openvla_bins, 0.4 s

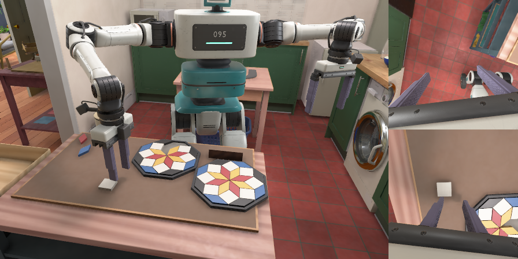R -224 123 800, -1 88 48, 36 -44 82, 51. L 470 -80 958, -2 88 47, -96 12 -27, 128. Base. Camera 545, 1 -88 -48

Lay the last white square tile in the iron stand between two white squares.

106 140 119 129 104 114 101 128 128 128 128 128 128 255 128 128 128
